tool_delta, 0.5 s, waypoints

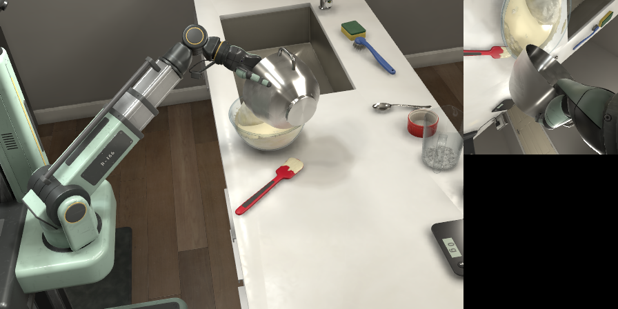R 17 848 1302, 62 9 -78, 63 55 56, 0, tips 15 44 123, 20 56 124, 5 62 125, -12 69 120. Camera 1150, -6 64 77, 100 9 0

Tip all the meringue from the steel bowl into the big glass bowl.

R499500494504496501499t507530483i500493497m500491496r499489496
